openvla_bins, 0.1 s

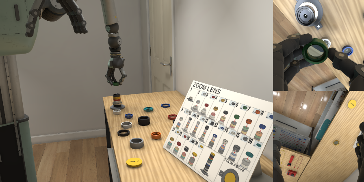R -221 -171 786, 4 97 24, 77 -19 61, 126, tips 0 -75 145, 23 74 147, 0 74 147, -23 74 147. L -113 -50 1637, 4 97 24, 87 9 -48, 37, tips 0 23 143, 23 -19 145, 0 -32 146, -23 -21 145. Base. Camera 1363, -5 -97 -24

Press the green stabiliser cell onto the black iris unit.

128 128 128 128 128 128 255 128 128 128 128 128 128 128 128 128 128 128 128 124 132 137 128 128 128 45 128 128 128 128 128 128 128 128 128 128 128 128 128 128 128
